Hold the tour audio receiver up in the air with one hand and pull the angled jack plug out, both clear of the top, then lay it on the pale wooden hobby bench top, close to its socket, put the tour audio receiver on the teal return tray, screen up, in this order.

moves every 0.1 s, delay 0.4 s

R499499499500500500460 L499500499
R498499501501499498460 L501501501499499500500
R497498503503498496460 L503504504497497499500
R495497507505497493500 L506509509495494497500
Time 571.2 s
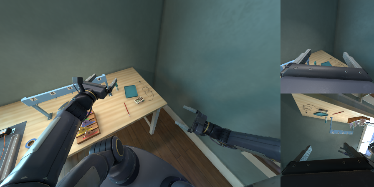C547 R559626324422507562440519422110e606554249 L453576352524507597597506475110e457547223

R494495510507496490460 L510513513492492496500
R492494511508495488460 L512518517489490496500
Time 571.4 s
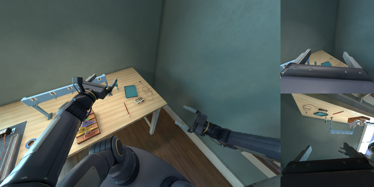C547 R559626324422507562440519422110e606554249 L453576352524507597597506475110e457547223

R491494512509495486460 L513521518487489495500
R491494513510495486472 L514523518486491495500
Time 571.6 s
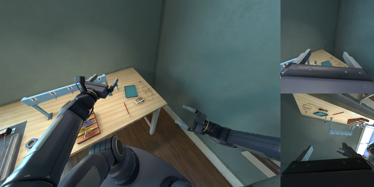C547 R558626325421508561443524422095e605554249 L454578353521510597598504478110e458546224

R491494513510495486500 L514524517485492495500
R491494512510495486500 L514525516484494494500
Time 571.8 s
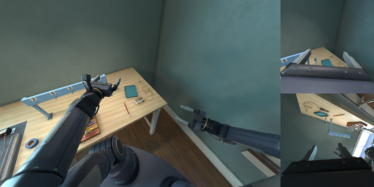C547 R556625328420512558448533421066e604553250 L456581356515516598599499484110e459545226

R491494512510494485500 L513526515483495494500
R491494512510495485500 L512527514483497495500
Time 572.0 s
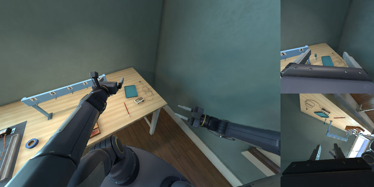C547 R555623330419516556455543422037e602552250 L459586361508525596600495493110e463542231

R491494512510495486500 L513528514483498496500
R491494512510495486500 L514530513483498496500
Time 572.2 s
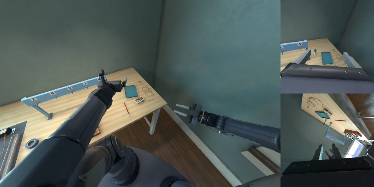C547 R553622333419521554463553424031e601551251 L463591364504537593600491500110e463539237

R492495512509495486500 L513532513483498496500
R492495511510495486500 L514534513482498497500
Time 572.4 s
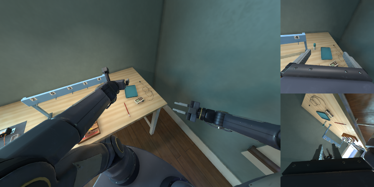C547 R551621336419526552473562427031e599550251 L466597368503548588599487504110e457536244

R492495511510495486500 L516537512482497498500
R492495511510496486500 L518540512483495499500
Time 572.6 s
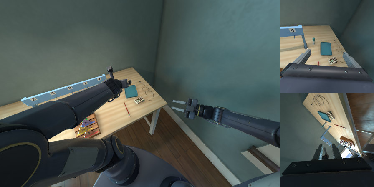C547 R549620339420531551483570431031e597549251 L469603371503559581598485508110e450534253

R492495511511496486500 L520543513484493500500
R492496511511495486500 L521544513486491501500
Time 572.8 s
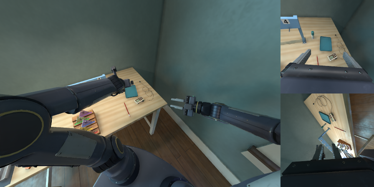C547 R548619342421536551493576436031e595548252 L472611374503569572598483512110e445533265

R492496510510495486500 L522544512488489501500
R492496510510496486500 L523544512490487502500
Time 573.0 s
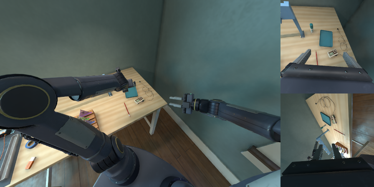C547 R546619344423539550501580440031e594547253 L475617376503576565598484515110e439534278

R493495510510496486500 L523543511492486502500
R492495510511496486500 L524543510493485502500e525539555
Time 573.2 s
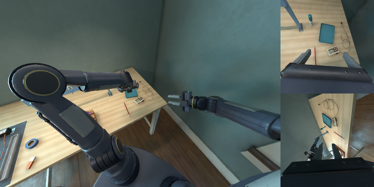C547 R544617347427544552514585449031e592546253 L480629380498585552596487524110e433540296

R492496510511496486500 L524541510494485502500
R492496510511496487500 L520534508496486502500
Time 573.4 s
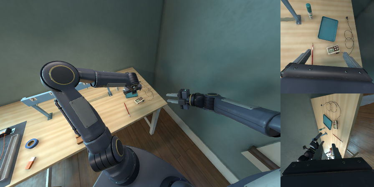C547 R543617349430548552525586456031e590545253 L485639382493589544594491534110e432548312

R493496509510496488500 L515524506498490501500
R494496507508497490500 L509515503499494500500
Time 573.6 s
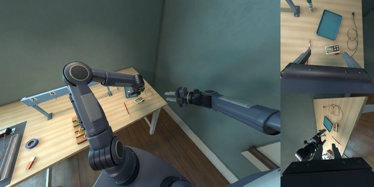C547 R541616352433551554536586463031e589545254 L490648385487592538590495544110e436556325

R496497505506498492500 L505508501499496500500
R498498502504498495500 L503503500
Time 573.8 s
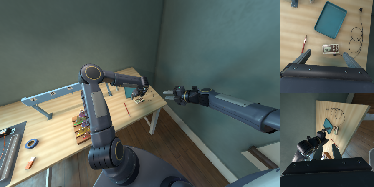C547 R539615354437554556546584472031e587544254 L495657387481593531584499554110e443564336

R500499500
hold
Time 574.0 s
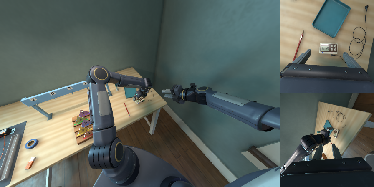C547 R538615357440555558554581479031e586544255 L498662388479593529580500560110e448569341

hold
hold
